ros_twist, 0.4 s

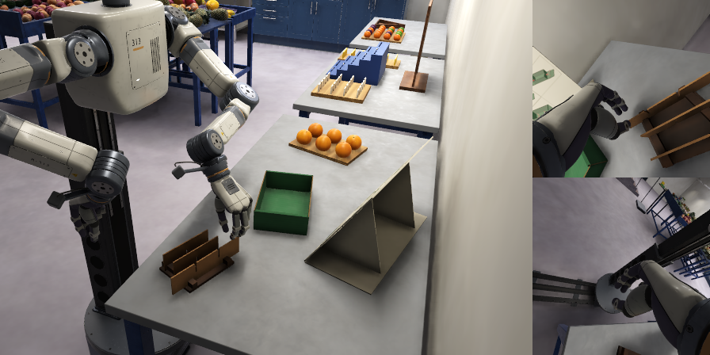R 219 -413 992, 0 0 -100, -93 36 0, 18, tips 15 30 124, 24 63 126, 6 63 126, -10 40 66, -21 39 60. L 485 -218 945, 0 0 -100, -93 37 0, 17, tips 15 -31 124, 23 -63 125, 6 -63 125, -10 -40 66, -22 -39 60. Base. Camera 862 -1039 1624, -29 82 -50, 94 35 4

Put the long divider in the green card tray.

right_twist: {linear: {x: 0.000, y: 0.000, z: 0.000}, angular: {x: 0.00, y: 0.00, z: 0.00}}
right_gripper: {position: 0.018}
right_thumb: {thumb_x: 0.000, thumb_y: 0.000, thumb_z: 0.000}
right_index: {index_x: 0.000, index_y: 0.000, index_z: 0.000}
right_middle: {middle_x: 0.000, middle_y: 0.000, middle_z: 0.000}
right_ring: {ring_x: 0.000, ring_y: 0.000, ring_z: 0.000}
right_little: {little_x: 0.000, little_y: 0.000, little_z: 0.000}
left_twist: {linear: {x: 0.001, y: -0.001, z: -0.080}, angular: {x: 0.00, y: 0.00, z: 0.00}}
left_gripper: {position: 0.018}
left_thumb: {thumb_x: 0.000, thumb_y: 0.000, thumb_z: 0.000}
left_index: {index_x: 0.000, index_y: 0.000, index_z: 0.000}
left_middle: {middle_x: 0.000, middle_y: 0.000, middle_z: 0.000}
left_ring: {ring_x: 0.000, ring_y: 0.000, ring_z: 0.000}
left_little: {little_x: 0.000, little_y: 0.000, little_z: 0.000}
cmd_vel: {linear: {x: 0.000, y: 0.000}, angular: {z: 0.000}}
